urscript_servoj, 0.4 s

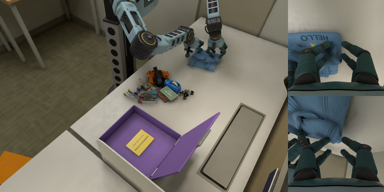R joints 68 44 -98 117 -121 37 75, 406 8 805, 20 62 -76, -97 0 -26, 26, tips 19 -22 131, 19 21 131, -19 20 131, -19 -20 131. L joints 80 4 -101 71 -115 85 74, 533 23 801, 25 26 -93, 97 0 26, 25, tips 19 21 131, 19 -20 131, -19 -21 131, -19 21 131. Torso joints 651. Base. Camera 586 -1025 1563, -29 57 -77, 89 45 0
servoj([1.1840, 0.7737, -1.7110, 2.0486, -2.1194, 0.6460, 1.3114]) # right
rq_move(195) # right
set_thumb([0.019, -0.022, 0.131]) # right
set_index([0.019, 0.021, 0.131]) # right
set_middle([-0.019, 0.020, 0.131]) # right
set_ring([-0.019, -0.020, 0.131]) # right
servoj([1.3948, 0.0738, -1.7632, 1.2356, -2.0137, 1.4836, 1.2864]) # left
rq_move(198) # left
set_thumb([0.019, 0.021, 0.131]) # left
set_index([0.019, -0.020, 0.131]) # left
set_middle([-0.019, -0.021, 0.131]) # left
set_ring([-0.019, 0.021, 0.131]) # left
set_torso([0.651])
set_base([0.000, 0.000, 0.0000])

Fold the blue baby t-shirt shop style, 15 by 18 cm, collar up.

servoj([1.2318, 0.7179, -1.6871, 2.0629, -2.1146, 0.7829, 1.3911]) # right
rq_move(199) # right
set_thumb([0.019, -0.019, 0.131]) # right
set_index([0.019, 0.019, 0.131]) # right
set_middle([-0.019, 0.019, 0.131]) # right
set_ring([-0.019, -0.019, 0.131]) # right
servoj([1.4163, 0.1018, -1.7305, 1.2476, -1.9634, 1.5075, 1.2389]) # left
rq_move(200) # left
set_thumb([0.019, 0.019, 0.131]) # left
set_index([0.019, -0.019, 0.131]) # left
set_middle([-0.019, -0.019, 0.131]) # left
set_ring([-0.019, 0.020, 0.131]) # left
set_base([0.000, 0.000, -0.0001])
